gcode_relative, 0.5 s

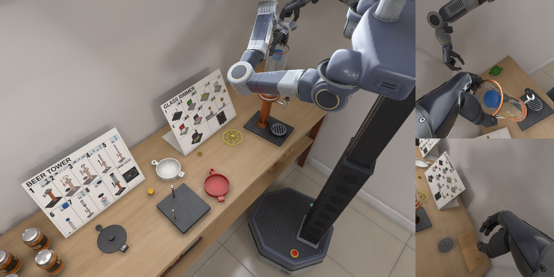R 424 -499 461, 0 0 -100, 94 34 0, 20, tips 15 29 124, 24 65 125, 6 65 125, -10 40 66, -21 39 59. L 373 -193 499, 0 0 -100, 21 98 0, 85, tips 14 1 125, 20 -101 125, 3 -97 125, -12 -92 121, -28 -94 108. Base. Camera 84 942 1196, 32 -57 -76, -87 -50 0

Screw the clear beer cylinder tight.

T1 G91 G1 X0.1 Y-0.4 Z-0.2 A0.0 B0.0 C0.0 S20.0
T2 G91 G1 X-0.2 Y-0.8 Z1.0 A-0.2 B-0.4 C-32.2 S85.0
T2 M100 (thumb) -2.0 11.5 -1.1
T2 M100 (index) -0.8 -12.2 -1.9
T2 M100 (middle) -0.6 -6.3 -0.1
T2 M100 (ring) 0.0 -1.2 0.0
